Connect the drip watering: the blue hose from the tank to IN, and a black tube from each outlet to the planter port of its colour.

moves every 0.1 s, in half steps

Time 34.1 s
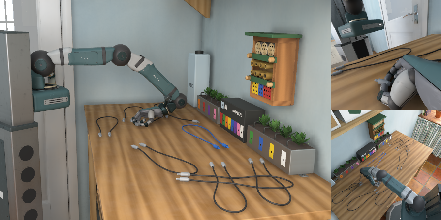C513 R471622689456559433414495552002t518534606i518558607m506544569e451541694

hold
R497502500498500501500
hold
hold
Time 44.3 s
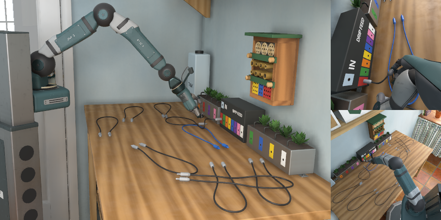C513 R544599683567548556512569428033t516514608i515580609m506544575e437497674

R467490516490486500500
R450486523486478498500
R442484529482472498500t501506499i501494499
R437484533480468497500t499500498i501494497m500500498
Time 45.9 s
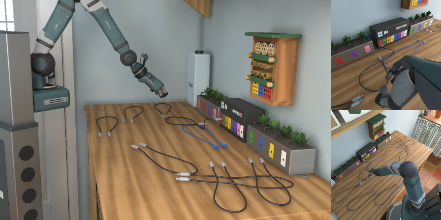C513 R495588706522576561575527439011t518529606i518565607m506544574e405473679

R440486533482466496500
R440486533482466496500
R443486534482466496500
R446486531484468494500
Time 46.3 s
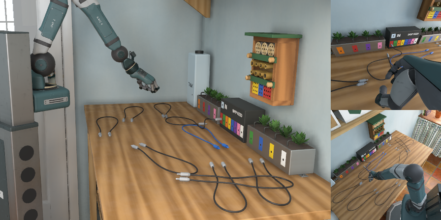C513 R483585712511583554588517456011t518529606i518565607m506544574e396469680

R452488529487472495500
R460490524489478495500
R471492518492484496500
R485496510494490499500
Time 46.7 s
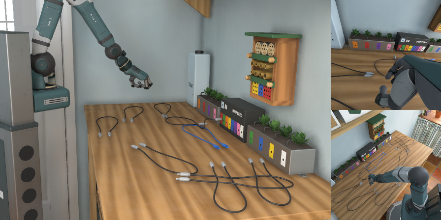C513 R473583717505588547596509473011t518529606i518565607m506544574e390467679

hold
hold
hold
R498500501
hold
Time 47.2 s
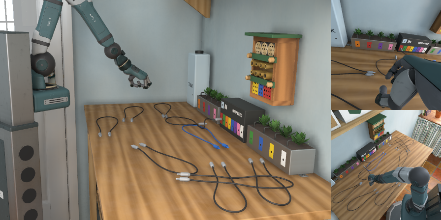C513 R472583718503589546596509475011t518529606i518565607m506544574e389467679

hold
R500500503
hold
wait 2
B499500497
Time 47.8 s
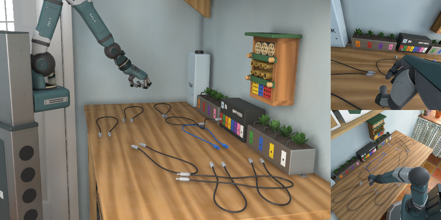C513 R472583718503589546596509475011t518529606i518565607m506544574e389467679

B497500487
B494500472
R500500497 B492500456
B489501444
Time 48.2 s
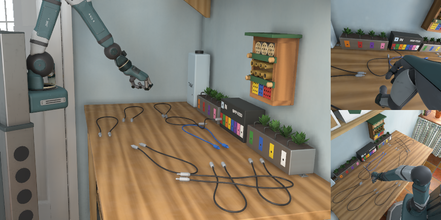C513 R475583705508589546594509466011t518529606i518565607m506544574e389467675

R500500497 B487501434
B485501428
B485501424
B485501424
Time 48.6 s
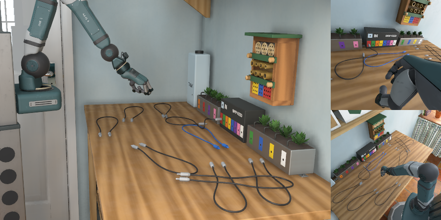C513 R477583680516589543586509450011t518529606i518565607m506544574e387467665

B485501427
B486501432
B488501441
B491501453
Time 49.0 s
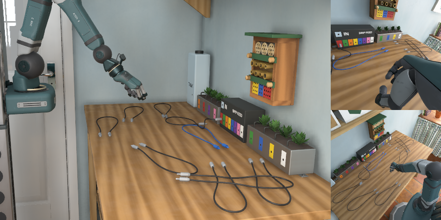C513 R473583650525589539573509432011t518529606i518565607m506544574e383467656

R501500502 B493500467
B496500482
B499500497
R501500502 B500500509
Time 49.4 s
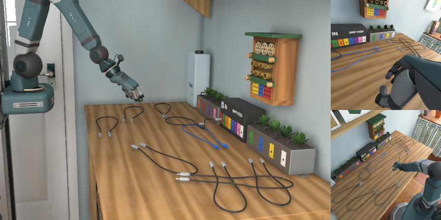C513 R472583644526589538570509429011t518529606i518565607m506544574e381467653

R501500502500500500500 B500500519
B500500529
R498500501 B500500538
B500500547
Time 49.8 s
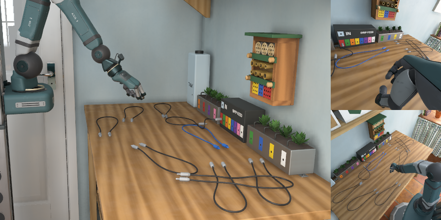C513 R472583656523589540576509436011t518529606i518565607m506544574e381467656

B500500554
B500500562
B500500568
B500500573
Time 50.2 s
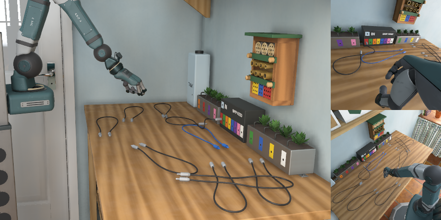C513 R470583676516589543585509449011t518529606i518565607m506544574e380467662

R500500503 B500500578
B500500582
B500500585
B500500585
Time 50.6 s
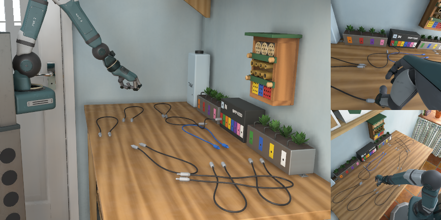C513 R461583704506589546595510470011t518529606i518565607m506544574e377467670

B500500585
B500500584
B500500582
B500500578
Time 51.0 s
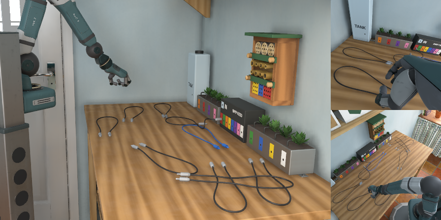C513 R443583734493589546599509497011t518529606i518565607m506544574e372467677

B500500574
B500500568
B500500562
R500500500 B500500555
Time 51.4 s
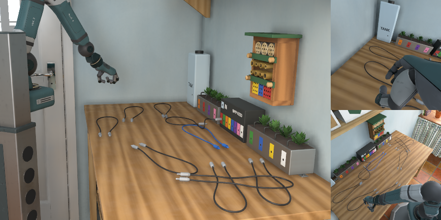C513 R426583751484589544598509516011t518529606i518565607m506544574e367467682

B500500546
R502500499 B500500536
B500500527
B500500518
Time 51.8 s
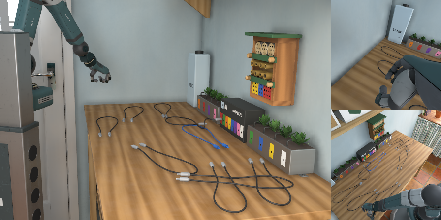C513 R416583758480589542596509526011t518529606i518565607m506544574e363467684

B500500509
R502498499 B501500497
B504500483
B508500467
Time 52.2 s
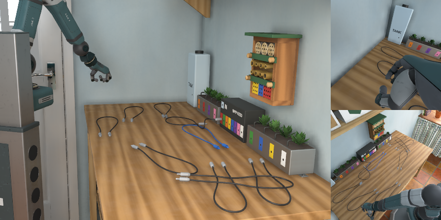C513 R418583757481589542597509524011t518529606i518565607m506544574e363467684

R501502502 B512500454
B515499442
B517499433
R502500499 B519499426
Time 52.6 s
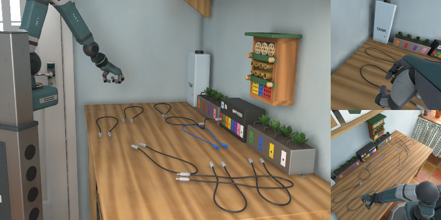C513 R435583751488589544599509509011t518529606i518565607m506544574e370467686

R502500499 B520499424
B520499421
B519499424
B518499429
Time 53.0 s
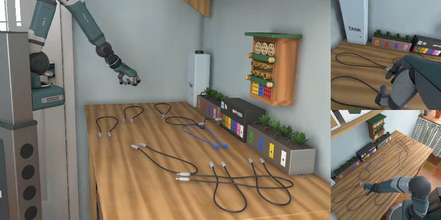C513 R459583735499589546598509484011t518529606i518565607m506544574e380467688

B516499437
B514499447
B511499460
B507500474
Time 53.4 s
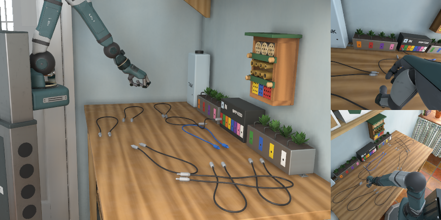C513 R472583723505589546595509470011t518529606i518565607m506544574e387467688

R498500501 B503500489
hold
hold
R500500500
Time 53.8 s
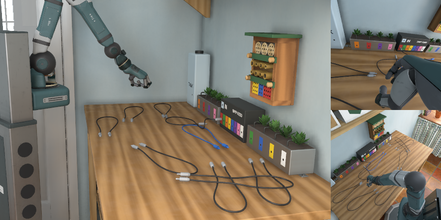C513 R472583722506589546595509470011t518529606i518565607m506544574e387467688

hold
hold
R513514508495494506500t498490501i498511500
R530532515488486514500t497483509i497521512
